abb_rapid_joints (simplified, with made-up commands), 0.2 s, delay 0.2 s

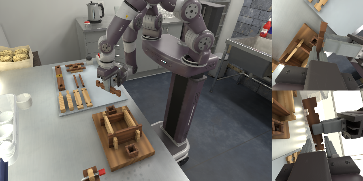R joints -26 33 83 71 0 -97 -90, 459 0 176, 90 43 0, 0 1 100, 42. L joints -20 35 20 90 0 34 -44, 461 44 181, 1 0 -100, -90 -43 0, 11. Torso joints 793. Base. Camera 714 712 673, -43 -69 -58, -86 50 4
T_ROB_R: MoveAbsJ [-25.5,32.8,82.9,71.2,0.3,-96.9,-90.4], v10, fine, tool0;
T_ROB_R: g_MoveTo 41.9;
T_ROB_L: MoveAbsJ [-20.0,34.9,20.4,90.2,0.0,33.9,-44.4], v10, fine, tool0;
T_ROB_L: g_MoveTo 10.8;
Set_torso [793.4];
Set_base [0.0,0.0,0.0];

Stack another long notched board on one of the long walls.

T_ROB_R: MoveAbsJ [-19.6,21.9,77.3,85.5,0.5,-75.0,-88.7], v300, fine, tool0;
T_ROB_L: MoveAbsJ [-17.7,34.7,21.1,90.9,0.1,32.9,-35.0], v80, fine, tool0;
T_ROB_L: g_MoveTo 0.0;
Set_base [0.0,-0.2,0.0];
